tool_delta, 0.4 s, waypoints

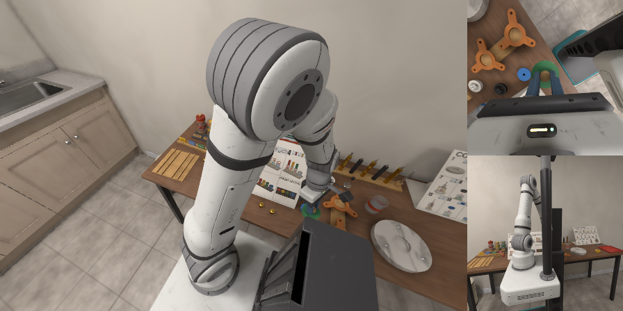R 281 562 266, 15 97 -20, -80 1 -59, 20. Base. Head -66 47. Camera 757, 0 73 68, 100 0 0

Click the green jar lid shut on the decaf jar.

R497496401502500491480 B500500500 E500500
